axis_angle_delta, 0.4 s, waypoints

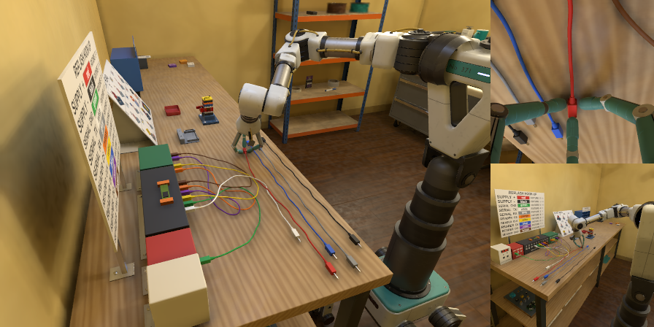R 504 -435 16, -10 -49 -87, 76 -60 26, 19, tips 0 -15 199, 14 8 200, -14 8 200. Base. Camera 836 505 567, -28 -80 -53, -94 33 0

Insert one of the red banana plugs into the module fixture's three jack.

position: 0.1 0.0 -0.1; rotation: -0.75 0.29 -0.60 0.4; gripper: 0.0; thumb: 0.0 0.1 0.0; index: -0.2 -0.1 -0.1; middle: 0.6 -0.4 0.0
base: 0.0 0.1 0.0
